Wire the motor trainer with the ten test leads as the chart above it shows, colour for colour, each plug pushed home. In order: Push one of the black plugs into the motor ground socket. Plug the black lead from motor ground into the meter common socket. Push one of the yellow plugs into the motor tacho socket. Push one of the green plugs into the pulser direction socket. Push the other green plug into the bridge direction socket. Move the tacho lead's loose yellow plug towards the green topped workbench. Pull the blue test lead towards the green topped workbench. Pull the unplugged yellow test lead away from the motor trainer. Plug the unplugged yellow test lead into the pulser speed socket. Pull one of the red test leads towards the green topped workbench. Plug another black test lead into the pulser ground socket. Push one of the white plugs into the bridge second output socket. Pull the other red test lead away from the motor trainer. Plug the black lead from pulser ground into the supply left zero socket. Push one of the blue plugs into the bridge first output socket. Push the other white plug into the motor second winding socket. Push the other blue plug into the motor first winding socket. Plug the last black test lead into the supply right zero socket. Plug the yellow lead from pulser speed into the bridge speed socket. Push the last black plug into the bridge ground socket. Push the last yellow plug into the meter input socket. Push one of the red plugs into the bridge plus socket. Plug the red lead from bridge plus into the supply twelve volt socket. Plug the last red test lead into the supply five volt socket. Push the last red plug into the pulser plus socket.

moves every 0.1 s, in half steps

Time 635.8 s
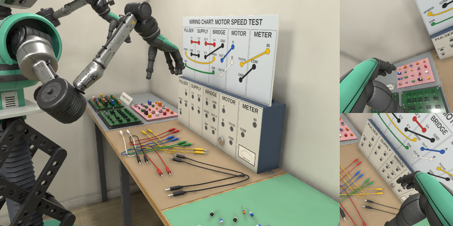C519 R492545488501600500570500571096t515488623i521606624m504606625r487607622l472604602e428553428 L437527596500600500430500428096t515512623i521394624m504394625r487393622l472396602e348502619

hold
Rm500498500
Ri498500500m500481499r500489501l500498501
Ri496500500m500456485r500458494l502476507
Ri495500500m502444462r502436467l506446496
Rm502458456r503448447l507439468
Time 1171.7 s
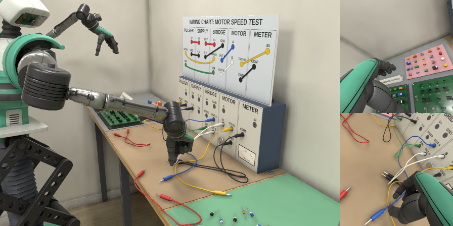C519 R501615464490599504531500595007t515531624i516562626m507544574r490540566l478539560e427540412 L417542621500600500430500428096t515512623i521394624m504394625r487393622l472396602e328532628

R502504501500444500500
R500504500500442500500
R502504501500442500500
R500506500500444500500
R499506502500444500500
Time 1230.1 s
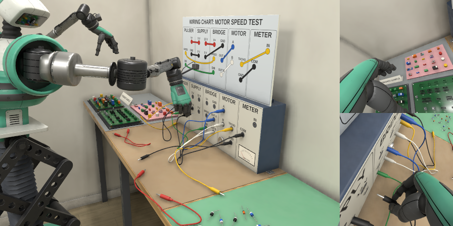C519 R516601547507592539530535411000t515536624i516557624m506544563r490543556l478542551e468544475 L417542621500600500430500428096t515512623i521394624m504394625r487393622l472396602e328533628

hold
hold
R510502503
R520506510501498498500e501494514
R522506513501496498500
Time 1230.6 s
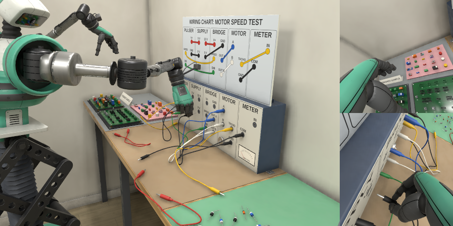C519 R519602548508592539531535412000t515536624i516557624m506544563r490543556l478542551e468544476 L417542621500600500430500428096t515512623i521394624m504394625r487393622l472396602e328533628

R521502512
R515500509
R513500505
hold
Rt504508498
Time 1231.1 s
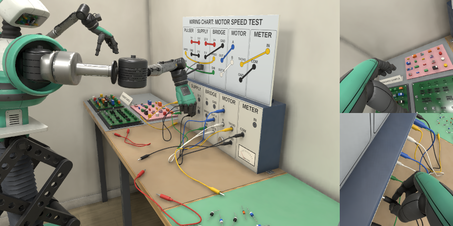C519 R521602549507592539532535412000t515536624i516557624m506544563r490543556l478542551e468544480 L417542620500600500430500428096t515512623i521394624m504394625r487393622l472396602e328533628

hold
hold
R497498498
R491498495
R485498491
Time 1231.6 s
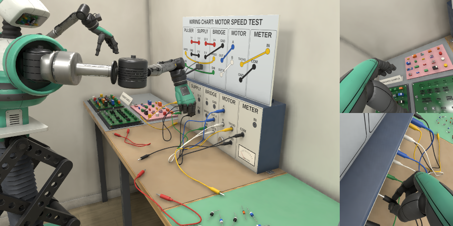C519 R520602549507592540532535412000t517536624i516557624m506544563r490543556l478542551e468544479 L417542621500600500430500428096t515512623i521394624m504394625r487393622l472396602e328533628

R477500488
R475500487
R480500490
R490498494
hold
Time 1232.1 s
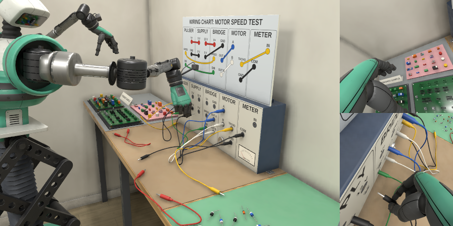C519 R516602547508592540532535412000t517536624i516557624m506544563r490543556l478542551e468544475 L417542621500600500430500428096t515512623i521394624m504394625r487393622l472396602e328533628

hold
hold
R508500507501496498500
R519498511499492497500t501508498i501492498
R522498513499492497500
R522498511501494498500
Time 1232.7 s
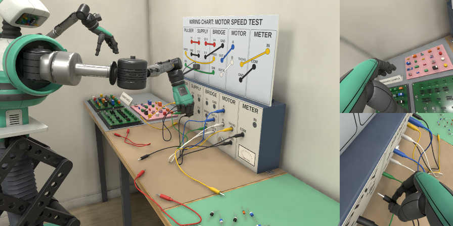C519 R519602548507592540536535413000t517536624i516557624m506544563r490543556l478542551e468544477 L417542621500600500430500428096t515512623i521394624m504394625r487393622l472396602e328533628

R515500509t501509497i501491497m500501500
R511500504
R505500503
hold
hold
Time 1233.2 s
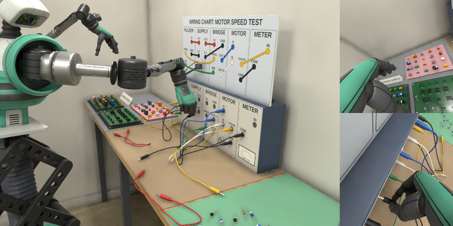C519 R521602550507591540537535414000t516540623i517552623m506545563r490543556l478542551e468544479 L417542620500600500430500428096t515512623i521394624m504394625r487393622l472396602e328533628

R502500501t500505498i501496499
hold
R490490494t498490502i498511502m500498512r500497510l501498509
R471474485499498497500
R460464476l501498507
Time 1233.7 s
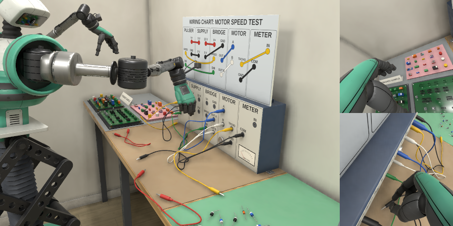C519 R520601549507591540537535414000t516537623i516557624m506543569r490541561l479540555e468544476 L418542621500600500430500428096t515512623i521394624m504394625r487393622l472396602e328533628

R454466472498496499500m500500502r500500502l500500502
R464476478m500500501
R481488489500498500500
hold
hold
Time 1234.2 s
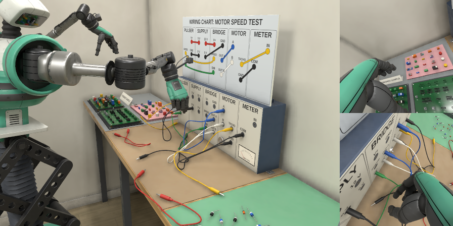C519 R512595544507591540540534415007t515531625i515563625m506543575r490540566l478539559e468542469 L417542620500600500430500428096t515512623i521394624m504394625r487393622l472396602e328533628

hold
R503506499496486500500
R505514499491472499500e500496500
R507520497488464497500e502496501
R508520498488464497500
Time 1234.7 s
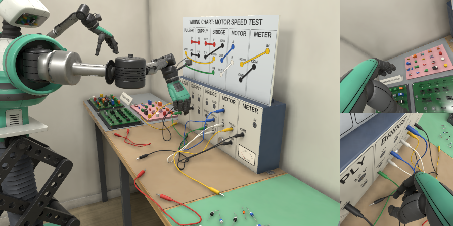C519 R513597544503593537550531419007t515531625i515563625m506543575r490540566l478539559e468541469 L417542621500600500430500428096t515512623i521394624m504394625r487393622l472396602e328532628

R505522499486462496500
R505518499487462495500
R504520498488462493500
R505520496490464494500
R505522499491462492500
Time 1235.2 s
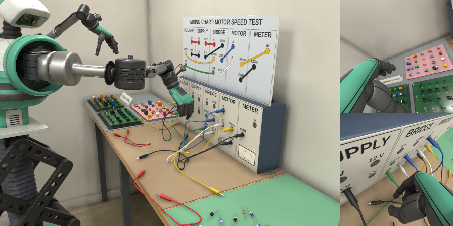C519 R514602543496597525575519437007t515531625i515563625m506543575r490540566l478539559e468543468 L417542621500600500430500428096t515512623i521394624m504394625r487393622l472396602e328533628

R505522499491462492500
R504520498492462490500
R504518498492464490500
R504520498493464489500e496500484
R504522498493462489500e496500484
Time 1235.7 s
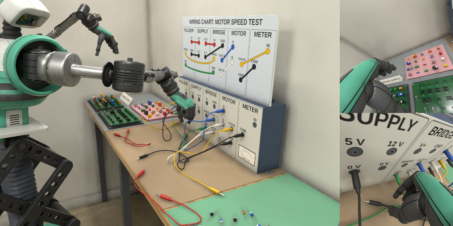C519 R516608543497599515594508467007t515531625i515563625m506543575r490540566l478539559e467544464 L417542621500600500430500428096t515512623i521394624m504394625r487393622l472396602e328533628

R505520496493464489500e495500481
R502520497494466490500e495504481
R501510498497478493500e497502486
R501504498499492497500e499500495
hold
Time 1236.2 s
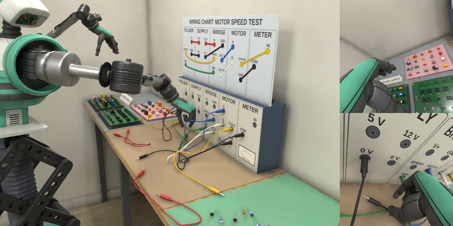C519 R517612542501599510599500490007t515531625i515563625m506543575r490540566l478539559e466544460 L417542621500600500430500428096t515512623i521394624m504394625r487393622l472396602e328533628

hold
R501514510
R502530520
R503544525500502500500
R505546524
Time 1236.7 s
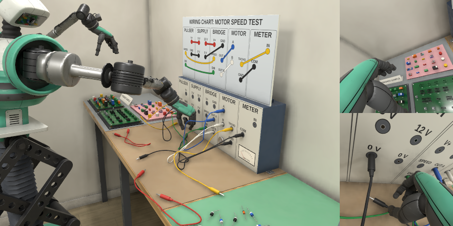C519 R517617545501599511599500489007t515531625i515563625m506543575r490540566l478539559e467546464 L417542621500600500430500428096t515512623i521394624m504394625r487393622l472396602e328532628

R502544515
R500538507
R499530502
R500522500
R500512500
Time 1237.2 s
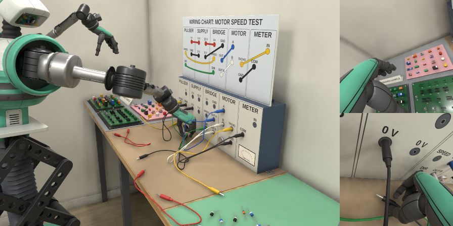C519 R518626547501599511599500488007t515531625i515563625m506543575r490540566l478539559e467550469 L417542621500600500430500428096t515512623i521394624m504394625r487393622l472396602e328532628

hold
hold
Rt501500500
Rt500503500i500498500
Rt501506500i501495500
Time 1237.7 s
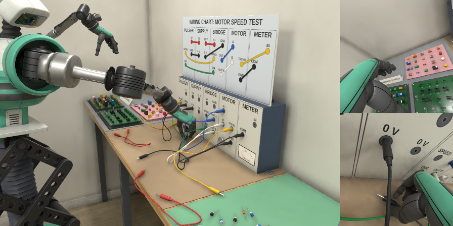C519 R518627547502599511599500489007t514531625i515563625m506543575r490540566l478539559e467550469 L417542621500600500430500428096t515512623i521394624m504394625r487393622l472396602e328532628

hold
Rt501507500i501495500
Rt501508499i500495500
Rt501508499i500495500
Rt501507498i500497499m500500499
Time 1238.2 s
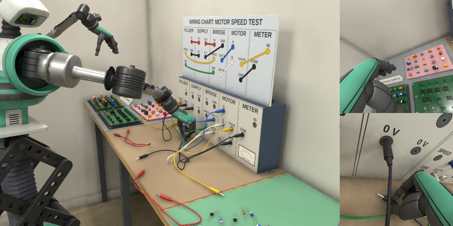C519 R517626547501599511599500489002t514533626i516557626m506543575r490540566l478539559e467550469 L417542621500600500430500428096t515512623i521394624m504394625r487393622l472396602e328532628

Rt501511496i501493497m500500497r500500498l500500498
Rt501512496r500500497l501500497
Rt501513496i501491497m500500497r500500497
Rm500500497r500500497l501501497
Rm500500497r500500497
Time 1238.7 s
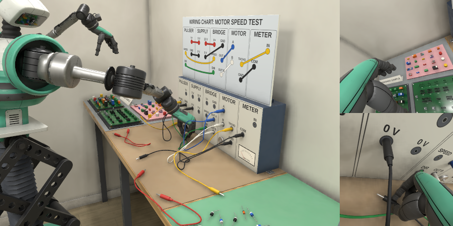C519 R518627547501599511599500489000t514535625i516557625m506543571r490540562l479540556e467550469 L417542621500600500430500428096t515512623i521394624m504394625r487393622l472396602e328532628

Rt502512497m500500497l500500498
Rm500500497r500500497l500500498
hold
Rm500500497r500501498l500501498
hold
Rt502513496i502490496m500500497r500501498
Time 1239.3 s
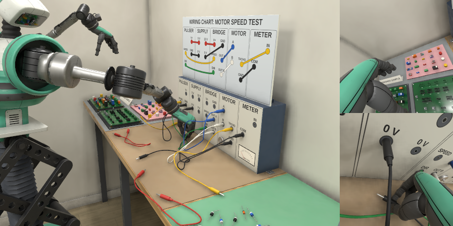C519 R518626547501599511599500489000t514535625i516557626m507544566r490541558l478541552e467550469 L417542621500600500430500428096t515512623i521394624m504394625r487393622l472396602e328532628

R501502498t502514496i502489496m500501498r500501498l500501499
R501500498m500501498
Rr499501499l500501499
R501498498r499501499
R500494500
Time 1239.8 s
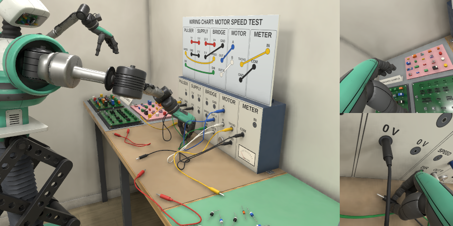C519 R518626547501599510599500488000t514536625i516557625m507545563r490542556l478542551e467550469 L417542621500600500430500428096t515512623i521394624m504394625r487393622l472396602e328532628

R500492500
R500486500e503488499
R498480499502502501500
R490472497504514500500
R481466493507524500500
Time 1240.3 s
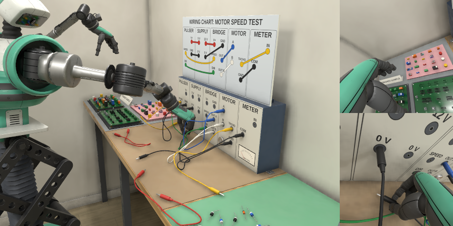C519 R516622547502599513598500483000t514536625i516557626m507545563r490542556l478542551e467548468 L417542621500600500430500428096t515512623i521394624m504394625r487393622l472396602e328533628

R479464492512530500500
R484466492514532504500
R488470493516532505500
R491470492516532505500
R488472493518532506500
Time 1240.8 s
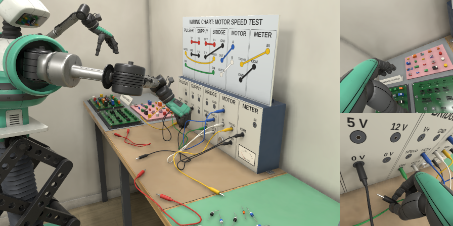C519 R513613545505597525590507456000t514536625i516557626m507545563r490542556l478542551e467547465 L417542621500600500430500428096t515512623i521394624m504394625r487393622l472396602e328533628

R487470495516532508500
R488472493518532506500
R492474493517530503500
R494478494519530500500
R497482493520528498500e498490485
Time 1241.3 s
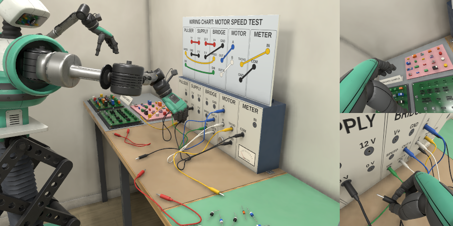C519 R511607544511592538575518436000t514536625i516557626m507545563r490542556l478542551e466546462 L417542621500600500430500428096t515512623i521394624m504394625r487393622l472396602e328533628

R500486493524528495500
R500486493523528493500
R499488495523528493500
R501488494523526493500
R501488494523526493500
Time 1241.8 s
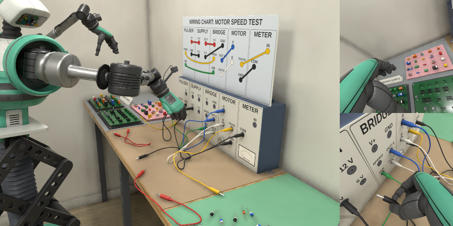C519 R512603543527581552559528424000t514536625i516557626m507545563r490542556l478542551e465545458 L417542621500600500430500428096t515512623i521394624m504394625r487393622l472396602e328533628

R500488496520526493500
R499494497514518497500
hold
hold
hold
hold
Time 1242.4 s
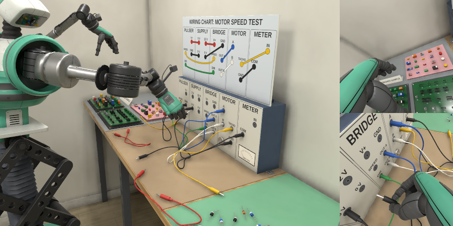C519 R512602543535576555552533421000t514536625i516557626m507545563r490542556l478542551e465545456 L417542621500600500430500428096t515512623i521394624m504394625r487393622l472396602e328533628

R507496504493502512500
R515492509488504523500
R521490515484506530500
R523492516483506532500
R523492516485508533500
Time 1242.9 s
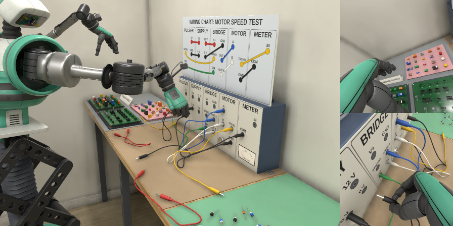C519 R515601545521586546542535416000t514536625i516557626m507545563r490542556l478542551e467545465 L417542621500600500430500428096t515512623i521394624m504394625r487393622l472396602e328533628

R522494513486506531500
R522494513489504522500
R524494514494502510500
R521496512498502503500
R518498509t504513496r500501500
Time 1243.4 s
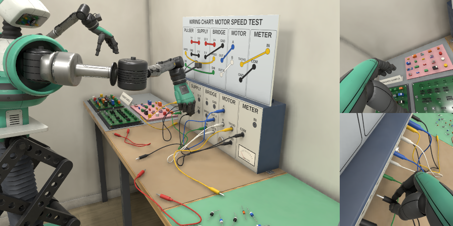C519 R520600548507592539533535412000t514536625i516557626m507545563r490542556l478542551e468545478 L417542621500600500430500428096t515512623i521394624m504394625r487393622l472396602e328533628

hold
hold
R500498500
hold
hold
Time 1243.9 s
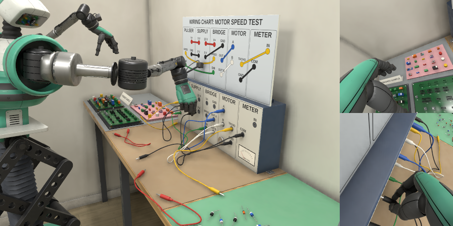C519 R522600549507592539533535412000t514536625i516557626m507545563r490543556l478542551e468545479 L417542621500600500430500428096t515512623i521394624m504394625r487393622l472396602e328533628

R502498501
R504498500
R503500502503498495500e500496493
R501504503504496489500e500494484
R499506502505496487500
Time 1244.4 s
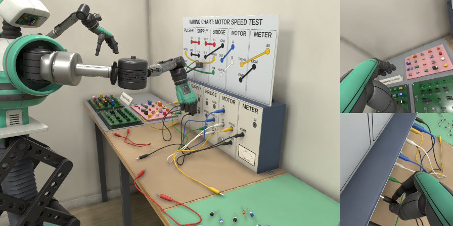C519 R522600549510591541536535413000t514536625i516557626m507545563r490543556l478542551e468544478 L417542621500600500430500428096t515512623i521394624m504394625r487393622l472396602e328533628

R498510503505496487500
hold
hold
hold
R502500501t502512497i501490497m500500499
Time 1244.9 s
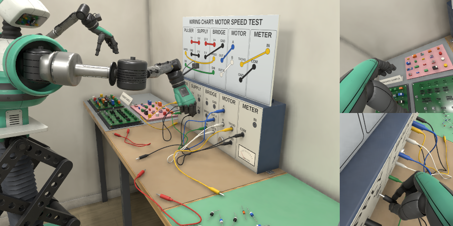C519 R522602550515589543539534415000t515536625i516557626m507545563r490543556l478542551e468544476 L417542621500600500430500428096t515512623i521394624m504394625r487393622l472396602e328533628

Rt502509497i501492497
R503502502t502508498i501493498m500500501r500500501l501499501
R505502503t503506498i501494498m500500502r500499502l501499502
R507500504i501495499m500499504r500499503
R507500504t503505499m500499504r500499503l500499502
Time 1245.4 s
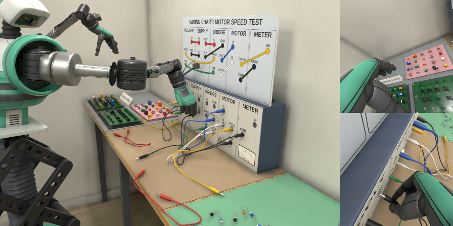C519 R522602550515589543539534415000t514536625i516558626m507544565r490542558l479541553e468545476 L417542620500600500430500428096t515512623i521394624m504394625r487393622l472396602e328533628

R507500504i501495499m500499504r500499503l500499502
Rl501499503
Rt502505499i500495499m500500502r500499502
Rm500500502r500500502
Rt502504499i501496499l500500501
Rr500500501
Rm500500501
R501502503
R503502502r500500501
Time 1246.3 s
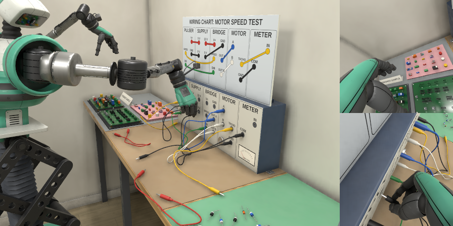C519 R523602550515589543539535415000t514536625i516559626m507543571r490541563l478540557e468545477 L417542621500600500430500428096t515512623i521394624m504394625r487393622l472396602e328533628

Rl501500501
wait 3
R501502503
hold
hold
R502502501
hold
hold
R502498501499502502500t502509498i502488496
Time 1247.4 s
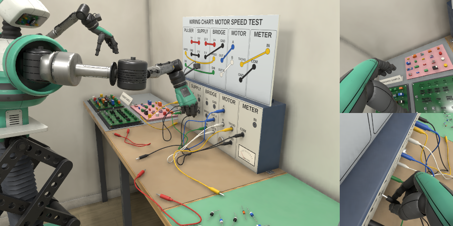C519 R524602551515589543539535415000t514536625i516559626m507543571r490541564l479540558e468545477 L417542621500600500430500428096t515512623i521394624m504394625r487393622l472396602e328533628

R503494499497504505500t503519494i503479492m500500499r500500498l500500498
R503490499497504510500t504528488i505471486m500500497r500500497
R503490499497504510500t505529487i506470485l500500498
R504490500498502508500t505530487i506470485m500500497r500500497l500501498
R508492502497502505500m500500497l501501498
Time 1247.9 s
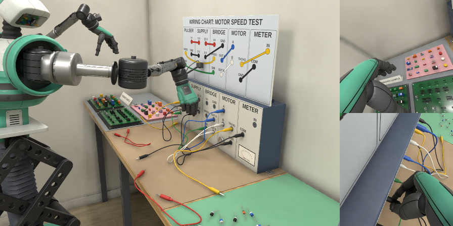C519 R524601550510591540535535413000t513538625i516558626m507543568r490541561l479540555e468544480 L417542621500600500430500428096t515512623i521394624m504394625r487393622l472396602e328533628

R510494503m500500497r500501497l500501498
R510496506t507529487i506471485m500500497l500501498
R512496507
R510498506m500501498r500501498l500501498
R507500504
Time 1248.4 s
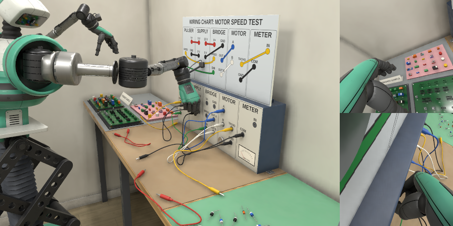C519 R525600551509592539534534412000t512538625i516558626m507544564r490542558l478541552e468544483 L417542620500600500430500428096t515512623i521394624m504394625r487393622l472396602e328533628

R502502504
hold
hold
hold
Rt504515495i503484494
R500500500500498500500t501500500i500499500
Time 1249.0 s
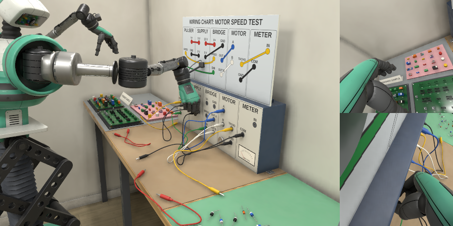C519 R525600551509592539534534412000t513538625i516558626m507545563r490542556l478542551e468544483 L417542620500600500430500428096t515512623i521394624m504394625r487393622l472396602e328533628

R494500499501494498500t500499500i500501500
R487502495501490498500t500498500i500501500
R482502491501486498500i500501499
R479500488501486498500t500498499i500502499
R481498489501488498500t499497500i499503500
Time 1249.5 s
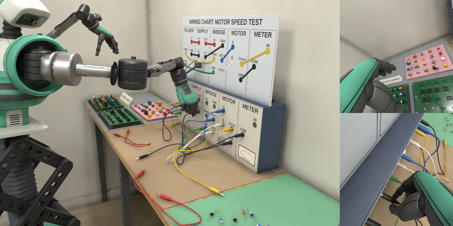C519 R522601549507591541543534416003t513535624i516561625m507545563r490542556l478542551e468544477 L417542621500600500430500428096t515512623i521394624m504394625r487393622l472396602e328533628

R486498492501492498500t500497500i499503500
Rt501498500i499500500m500499503r500499502l500499501
R498500499500498500500i500498500m500500504r500499504l501498505
Rt502500500m500499504l500499503
Rm499500507r500499506l501498505
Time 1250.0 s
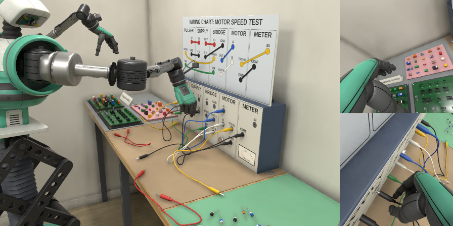C519 R521601549506591541546534418005t514532624i515562626m507544567r490541560l478540555e468544474 L417542621500600500430500428096t515512623i521394624m504394625r487393622l472396602e328533628

Rt501503500i500496500m499500507r500499506l500499505
R500498500t501505500i501493500
Rt501505500i501493500l500500502
Rt500505500i501493499m500500501
Rt500505500i500498499
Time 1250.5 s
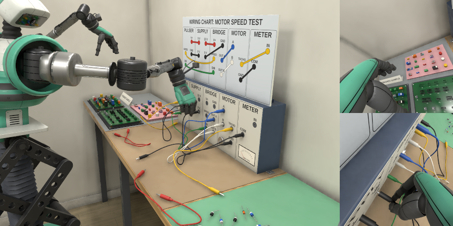C519 R521601548506591541545534418000t515537625i516556626m506544574r490540566l478539559e468544474 L417542621500600500430500428096t515512623i521394624m504394625r487393622l472396602e328533628

Rt500506498i501492497
R502498501t502517494i504480493m500500497r500500498l501500498
R505498503t503526488i506470487r500500497
R509496505t503528487i504468484m500500497l501500497
R514494511m500500497r500500497
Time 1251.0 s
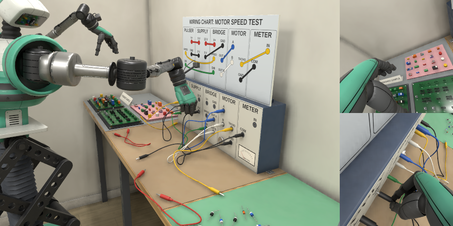C519 R521600548506591541545534418000t514540624i517555626m506544571r491540563l479539557e468544475 L417542620500600500430500428096t515512623i521394624m504394625r487393622l472396602e328533628

R513496513i505468484m500500497r500500497l500500498
R515494514m500500497l500500498
R517494515m500500497r500500497l500501498
R519494516
R515496514m500500497r499500497l500501498
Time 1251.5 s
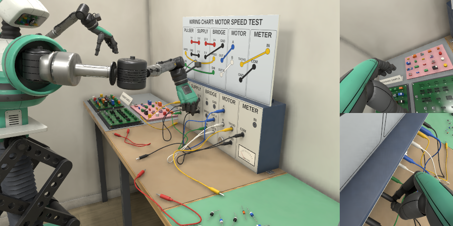C519 R522600550505591540545534417000t512541624i516556627m506544567r491540559l479540554e468544478 L417542620500600500430501428096t515512623i521394624m504394625r487393622l472396602e328533628

hold
Rt506526488m500500497r500501498l500501498
hold
hold
R508496507t506523490i506469486m500501500
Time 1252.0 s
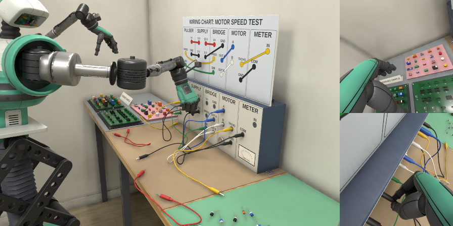C519 R522600550505591540545534417000t512541623i516556627m506544563r490541557l478541552e468544478 L417542620500600500430501428096t515512623i521394624m504394625r487393622l472396602e328533628

R500496500t504510496i503483493m500499503r500499502l501499502
R497498498t503495500i501500498m500499507r500499506l501498506
R495498497t502490501i500507499m500499509l500499504
R490492494t501490501i499508499m500500507l500499503
R488486488i499507499m500501504r500500502l500500502
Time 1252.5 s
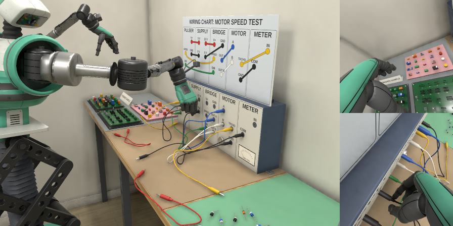C519 R521599549506591541546534418006t515531624i516562625m506543573r491540563l479539557e468544475 L418542621500600500430500428096t515512623i521394624m504394625r487393622l472396602e328533628

R487478483t500498500i499503499r500500502
R484474484i499500500m500500501l500500502e498486476
R465476488i500499501r499500502l500500502e498486473
R442480496e499488478
R420480506491498499500i500499500
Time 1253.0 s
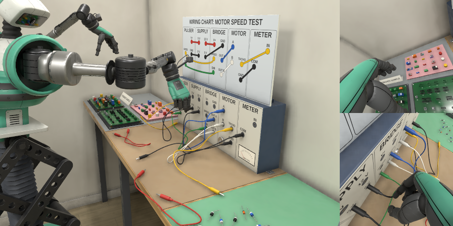C519 R512594546507591541546534418008t515531624i515563626m506543574r490540566l479539560e468542469 L417542621500600500430500428096t515512623i521394624m504394625r487393622l472396602e328533628

R409482520481496496500
R406490544475494495500
R412498566474494494500
R415504580474494494500
R421510581474494494500e487492616
